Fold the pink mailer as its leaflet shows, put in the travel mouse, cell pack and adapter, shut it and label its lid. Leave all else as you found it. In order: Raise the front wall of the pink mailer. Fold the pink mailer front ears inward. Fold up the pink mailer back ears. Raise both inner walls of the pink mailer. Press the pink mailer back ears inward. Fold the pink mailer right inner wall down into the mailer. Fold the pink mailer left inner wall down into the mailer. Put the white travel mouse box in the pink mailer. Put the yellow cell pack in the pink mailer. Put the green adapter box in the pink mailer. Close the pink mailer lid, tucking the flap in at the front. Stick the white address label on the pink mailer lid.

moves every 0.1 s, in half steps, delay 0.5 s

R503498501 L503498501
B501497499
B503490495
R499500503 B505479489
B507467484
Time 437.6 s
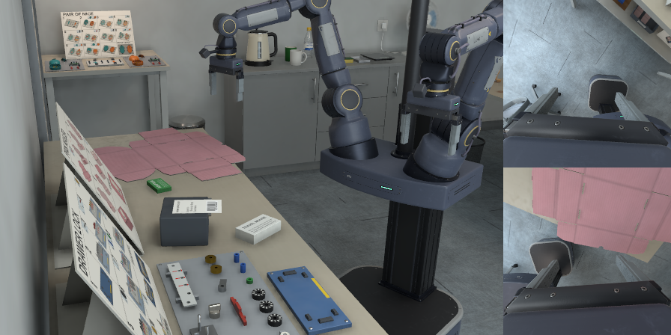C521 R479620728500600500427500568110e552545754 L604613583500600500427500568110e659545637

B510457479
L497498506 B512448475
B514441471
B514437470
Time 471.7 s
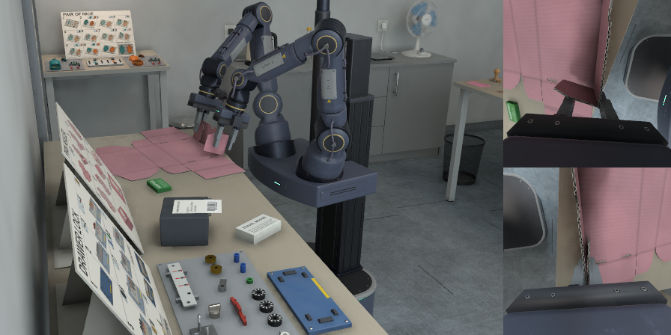C521 R452659757474594477419466452007e506565827 L475658713468594489581533548041e556565690

L507502505
hold
hold
L503500501500500500474
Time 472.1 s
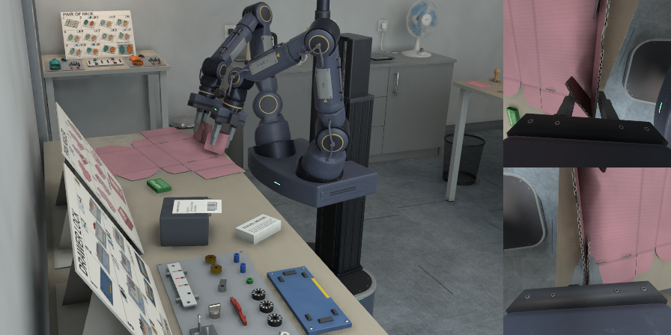C521 R452659757474594477419466452007e506565827 L473659719468594489581533548041e552565692

hold
hold
hold
hold
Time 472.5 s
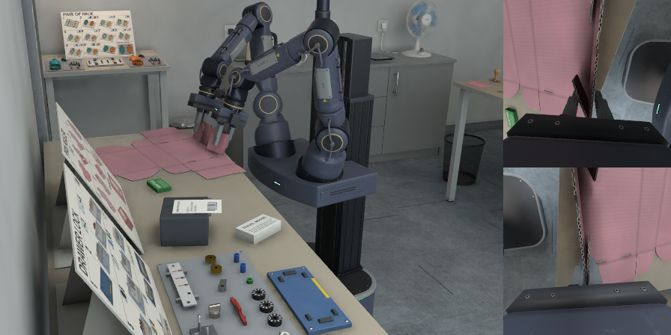C521 R452659757475594477419466452006e506565827 L474659720468594489581533548026e552565693

hold
hold
hold
R501498502500498500510 L502498499500502500510
R500498500500498500516 L499496498500502500516
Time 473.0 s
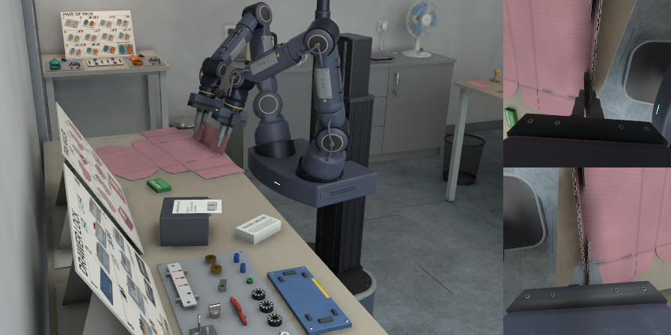C521 R452659757475594477418467453007e506565827 L474659720468594489581533548008e552565693

R496498497 L498496496
R495498498501500502519 L497496495500502500519
R491496500 L498496492
R490494503 L500496488500500500500
R487496509 L502496483500500500497
R485496515 L507496480
R486496519 L513498477500500500509
R487496526 L517498473
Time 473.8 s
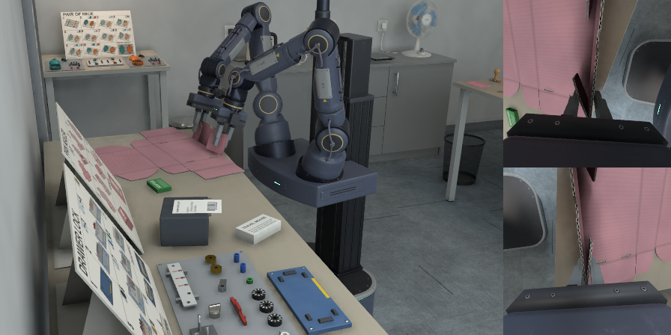C521 R451659757474594478419467453017e505565827 L473659720468594489581533548027e552565693

R485496531 L519498469
R484492534 L524492469
R492474532 L524474478
R504452528 L526452488
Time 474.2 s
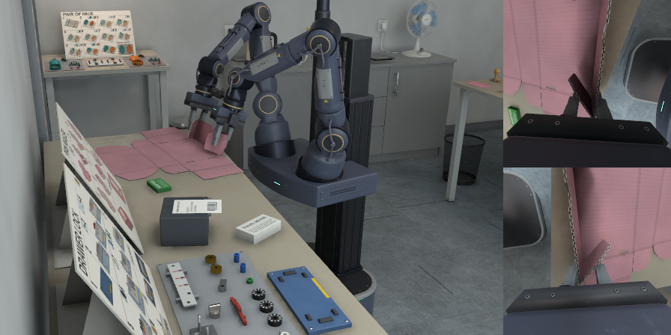C521 R449658759474594478419466453026e505565827 L473658716468594489582533547027e553565692

R507434517500502500500e557498496 L519434497500498500500
R503430505499506498503e538498495 L506430499502492499503
R490432494499524494500e506498494 L490430494507474496500
R479438486499542487519e473498497 L478438489511458494516
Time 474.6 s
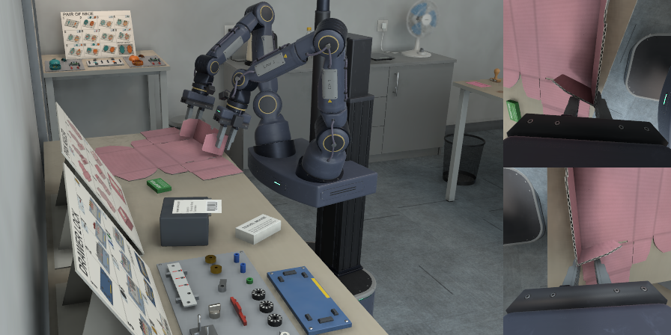C521 R445657764474594478419466453026e509565827 L477658710468594490582533548026e559565690

R464454476499552485500e431502499 L462454480512448493500
R450472468499554485517 L448472472512446493518
R441488464499554485500 L441488466512446493500
R439496463499554485517 L438496466513446495517
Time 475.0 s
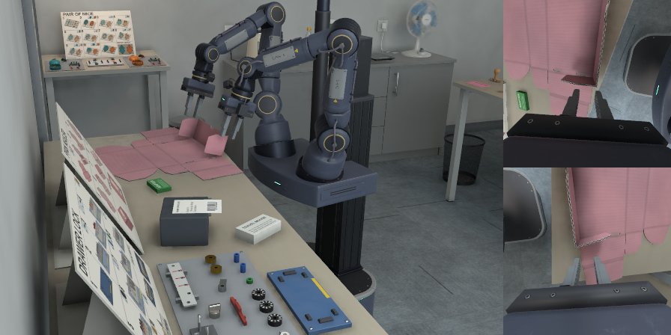C521 R445646768474594478418466454026e519564826 L480646709468594489580533549029e568564689

R440502462499556487500 L437504464513446495500
R442510461499556487518 L440510465513446495517
R444518465499554487500 L443518467513446495500
R447524465499554487518 L446524468513446495518
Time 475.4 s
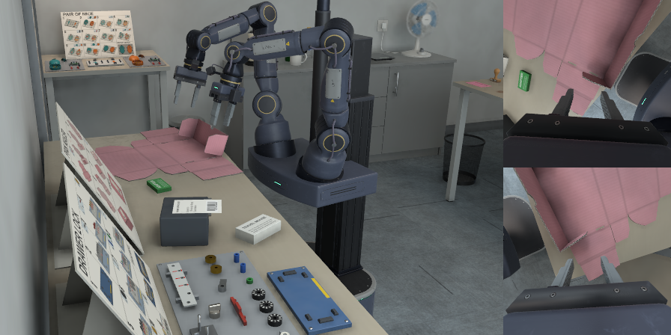C521 R439636764477596485405475484058e507565826 L473636705476596488561524576059e560564690

R449534469499554485500 L448534467512446493500
R454540470499552485505 L453542473512448493505
R456548474499554487500 L456548474513446495500
R459550475498554488500 L458550473513446495500
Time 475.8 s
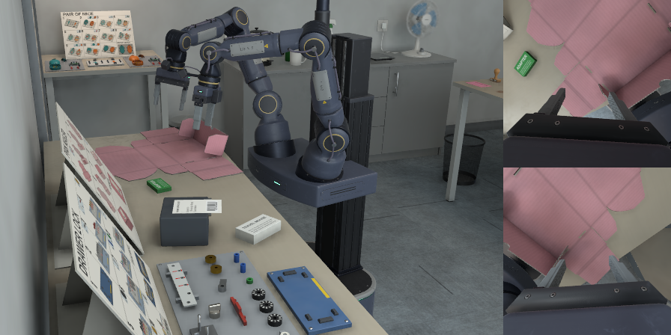C521 R426637756483598493404485522089e482571824 L460637698485598490528514595089e545567690

R462550477498552488500e449542464 L461550475513448495500
R465546478498548488500 L466546480511452496500
R478530485500532491500 L479530486508468498500
R492512493499516498500 L492512493504486500500
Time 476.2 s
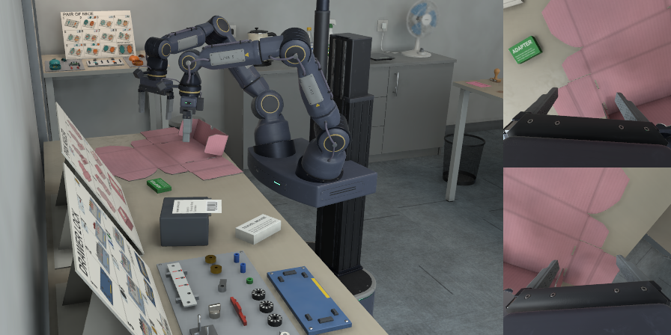C521 R414644749494600497420497560110e463580812 L448645691494600496486504599110e527574690

hold
L503500501
R502498499500498500500
hold
